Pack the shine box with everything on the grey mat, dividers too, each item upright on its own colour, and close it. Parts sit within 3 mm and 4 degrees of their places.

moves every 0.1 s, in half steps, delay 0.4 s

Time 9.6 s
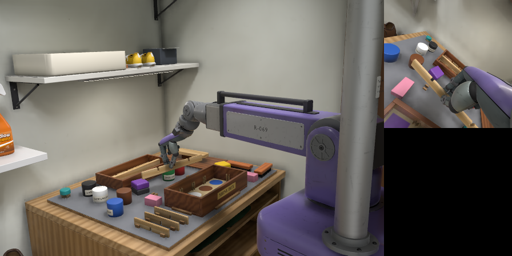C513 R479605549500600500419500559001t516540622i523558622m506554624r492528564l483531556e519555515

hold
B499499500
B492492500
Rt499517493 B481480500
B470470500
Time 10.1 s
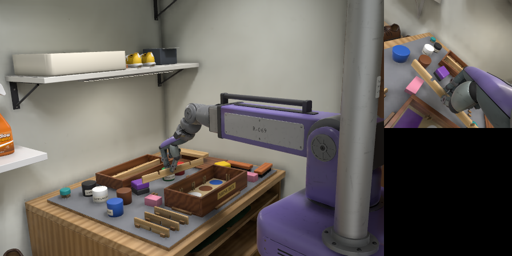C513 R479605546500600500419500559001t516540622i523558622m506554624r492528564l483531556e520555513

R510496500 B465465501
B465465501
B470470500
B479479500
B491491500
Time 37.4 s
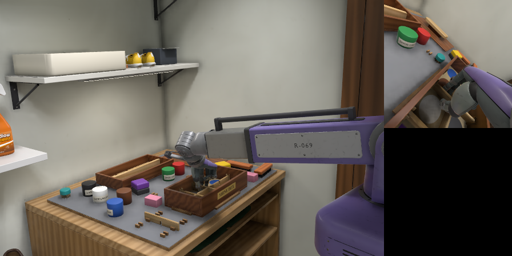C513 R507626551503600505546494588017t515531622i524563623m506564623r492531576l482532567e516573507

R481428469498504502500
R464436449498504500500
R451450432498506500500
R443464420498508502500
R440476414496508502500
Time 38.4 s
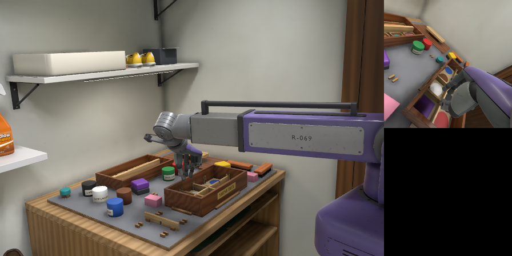C513 R490607528501600503552497585017t515531622i524563623m506564623r492531578l482532570e501557489

R445520420496506502500
R455526436
R470528455498504502500
R485518477
hold
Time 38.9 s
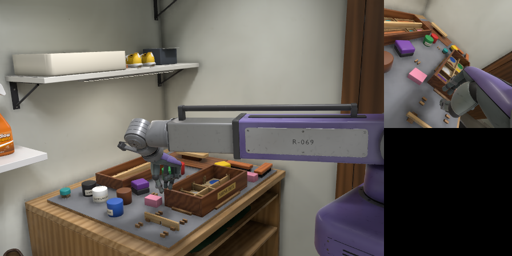C513 R474610506501600501558499582017t515531622i524563623m506564623r492531578l482532570e485559473

R502500500
hold
hold
hold
R502518500t500499500i500501500m500501500
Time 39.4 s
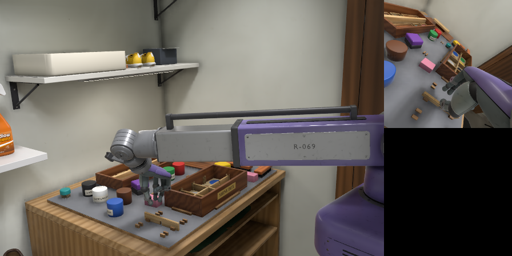C513 R470614500500600500559500580017t515531622i524563623m506564623r492531578l482532570e481562469

R502538500500498500500
R500552500
R500552500i500501500
R502542500
R504528502
R504514502
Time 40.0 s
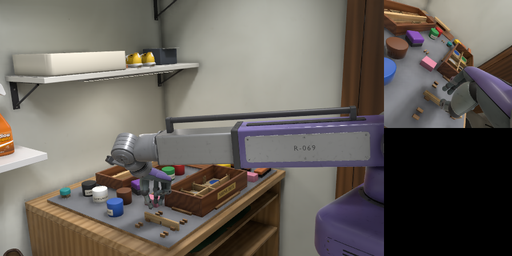C513 R470619500500600500559500581018t515531622i524564623m507564623r492531578l482532570e481568468

hold
hold
hold
Rt500505500i500495499m500496500
Rt500506500i500493499m500494500
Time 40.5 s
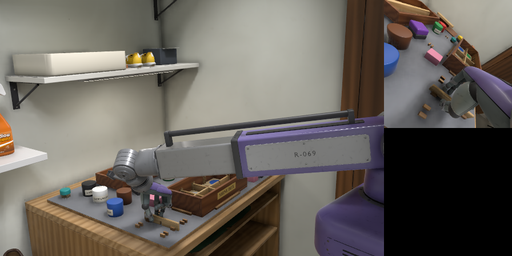C513 R470628500500600500559500581019t515531622i524564623m507565623r492531578l482532570e481574469

R502498500
Rt500505500i500498500m500494500
Rt500505500i500497500m500494500
Rt500505500i500495499m500494500
Rt500500499m500499500
Rt501505498i499499500m499497499
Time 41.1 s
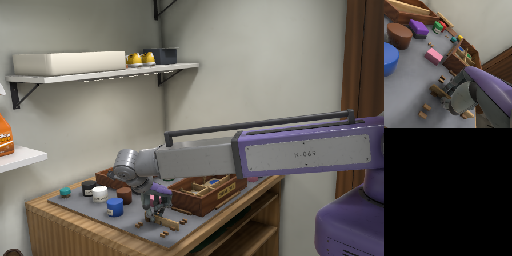C513 R469628500500600500559500581007t515537622i524558622m507558623r492531578l482532570e481574469

Rt502513495i499497499m499494497r500499497l501500498
Rt503519492i498494498m499491495r500499496l501499496
Rt503520491i498492497m499489494r500499496l502499496
Rr500499496l502499496
Rt502518492i498492497r500499496l502500496
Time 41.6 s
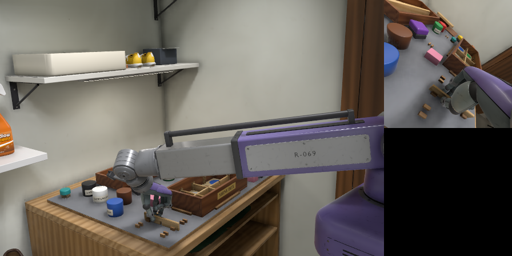C513 R469628500500600500559500581003t515538622i524556621m506555624r492531578l482532570e481574469

Rr500499496l501499496
Rr500499496l501499496
R502496500r500499496l500499496
R502482500
R504464502r500499496
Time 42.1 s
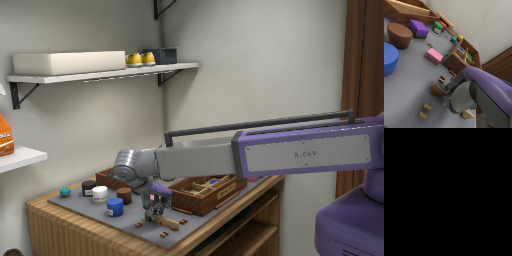C513 R469628500500600500559500581001t515539622i523556621m506555623r492529572l484531563e481574469

R513442515r500499496l500501499
R523428531
R538428550
R551438566t502518492r500500497l501501499
R559450578
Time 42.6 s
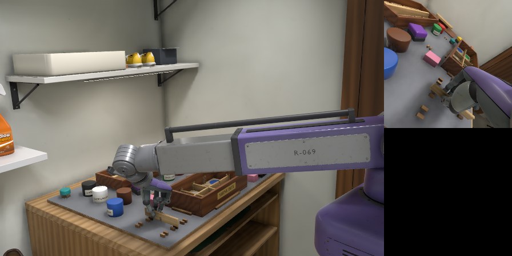C513 R470621501500600500559500581001t515539622i523556621m505555623r492528568l483530559e481568470

R561460580
R561468582
R562472584
R564476583
R566480585
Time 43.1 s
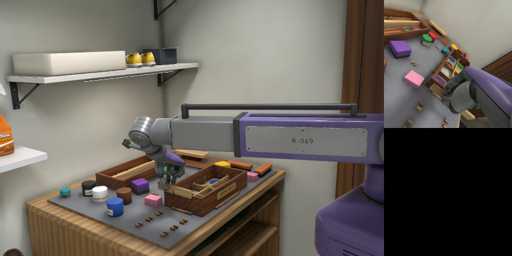C513 R482607518500600500559501581001t514539622i523556621m505555623r492528565l484531557e493556483

R566486585
R566490587
R566496585
R566500585t501518492r499501498
R564510585
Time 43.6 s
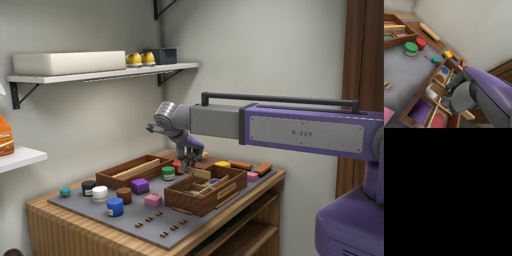C513 R498602539500600499559501581001t514539622i523556621m505555623r492528565l484531557e506551501

R559520580
R547532560
R530536537
R515526515
hold
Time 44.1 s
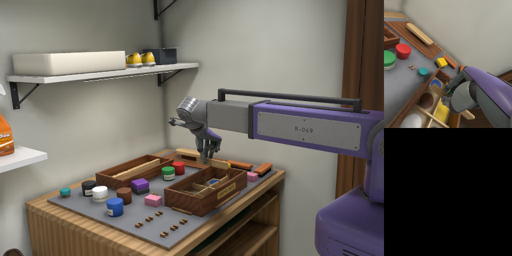C513 R514603561500600499558501581001t514539622i523556621m505555623r492528564l483531556e519553519

hold
hold
hold
R500502498504496498500
R500506498508492498500
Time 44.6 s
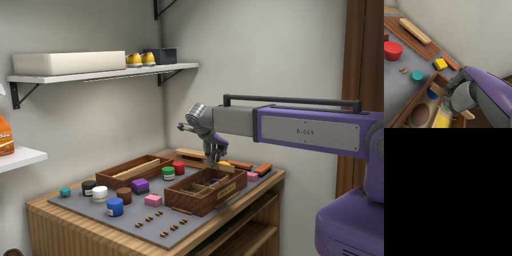C513 R518609566500600500559500581001t514539622i523556621m505555623r492528564l483531556e523557523

R500510498506492498500
R502512498t500517492l500500501
R502516500
R502520500
R502528500
R502534500
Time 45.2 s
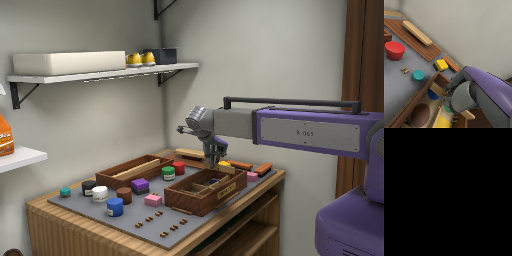C513 R518610566501600503555496583001t514539622i523556621m505555623r492528564l483531556e523560521

R502534500
R502532500
R502530500
R502528500
R504524500
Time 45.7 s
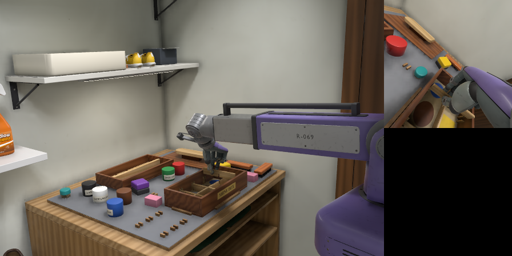C513 R518618566501600503555496583001t514539622i523555621m505555623r492528564l483531557e523567521

R502516500
R502508500
hold
hold
hold
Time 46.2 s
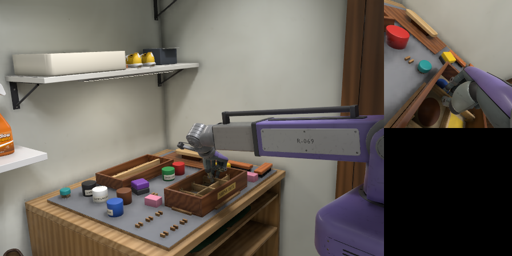C513 R518625566501600503555496583001t514539622i523556621m505555623r492528564l483531557e523572521

Rt500509497i500496499m500495498r500500499
Rt499500500i500499500m500500499r500500501l500500501
Rt500499500i500501500m500501500r499500500l499500500
Rr500500499l500500499
Rt500500499i500502500m500501500r500500499l501500500
Rt500499500i500501500m500501500l501500500
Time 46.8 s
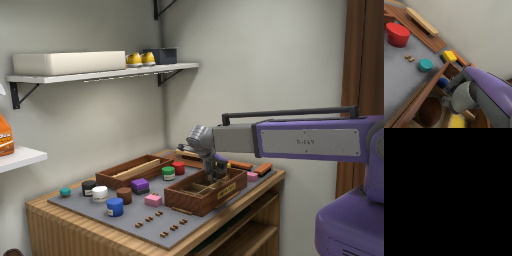C513 R518626566501600503555496583002t514538622i524556621m506555623r492528565l483531557e523573521

Rt500496499i500506500m500505499
Rt500496500i500504500m500504500
Rt500495500i500504500m500505500r500500503l500500502
Rt501497500i500504500m500504500r500499505l500500508
Ri500504501r500502509l500500510
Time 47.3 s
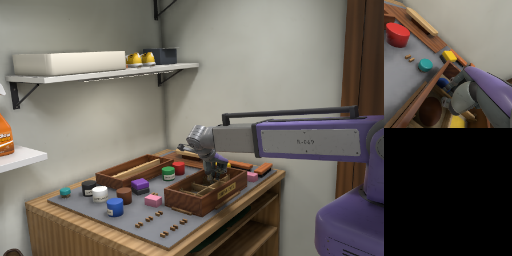C513 R518626566501600503555496583007t514536622i523559622m506558623r492528564l483531556e523573521

Rm501501500r500501506l500501510
Ri500501501r500501504
Ri500499500r500501503l500501505
Ri500498500l500501502
R502496498i500498500r499501502l500501502
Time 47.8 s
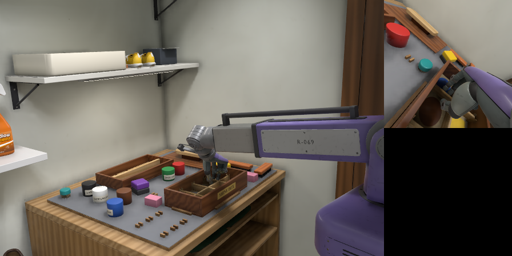C513 R518626566501600503555496583018t514532621i523566623m506564623r492529573l482531565e523573521

R502484498r499501502l500501502
R502470500
R502450500
R502436500
R502436500
R502444500
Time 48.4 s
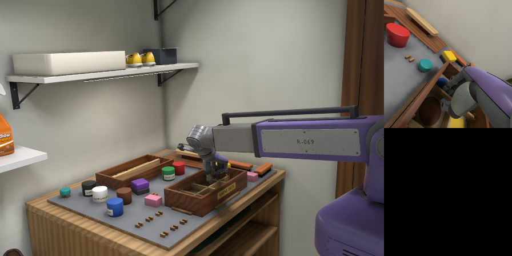C513 R518624566501600503555496583017t514532621i523564623m507564623r491531578l482532570e523570521

R502466500
hold
hold
hold
Rt500499501i500502500
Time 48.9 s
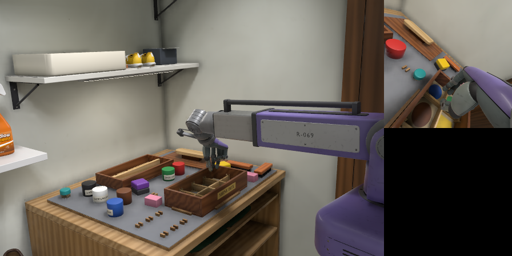C513 R518610566501600503555496583017t514532621i523564623m507564623r491531578l481533570e523559521

Rt500490503i499512501m499493496
Rt500476503i497526499m498483486
Rt501467501i496533497m499477476
Rt501469498i494528495m501482472
Rt501479497i495516496m502489478
hold
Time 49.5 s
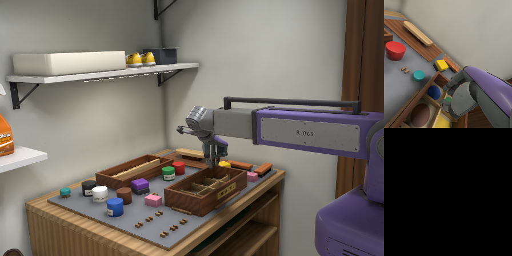C513 R518610566501600503555496583024t514527623i523570624m506560621r491531578l481533570e523559521

Ri498502499m500498494
Rm500499497
R496498504t499503500i499497501
R484496511500496500500t500507500i500494502
R465496521500488500500t500510500i500491503
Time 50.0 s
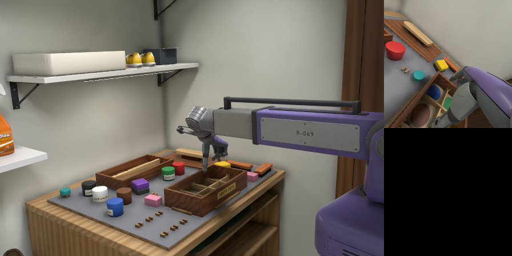C513 R518610566501600503555496583064t515491622i516603619m506537589r491531578l481533570e523559521

R445496534500482500500t500511500i500490503
R428496545498476502500t500507500i500497501
R418496551498470502500t500506500i500494501m500500499r500500499l501500499
R414498554498464502500t500499500i500499500m500501500l501500500
R412498556498464502500t500502500i500496501m500500501
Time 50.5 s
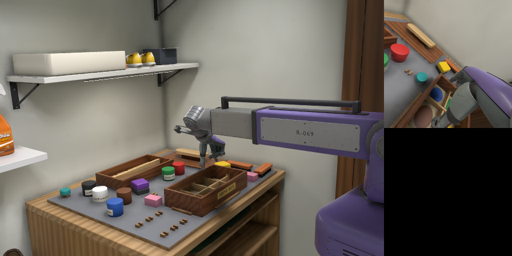C513 R512609569501600503550496586053t515498622i515596621m506536587r491531578l481533570e518559525

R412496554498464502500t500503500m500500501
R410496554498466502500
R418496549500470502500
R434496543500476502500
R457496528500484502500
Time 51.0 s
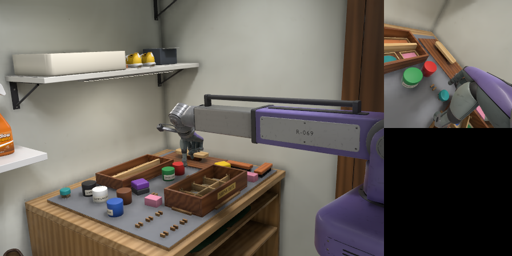C513 R491609582501600501525499597044t515504622i515590622m506537587r491531578l482532570e504558538

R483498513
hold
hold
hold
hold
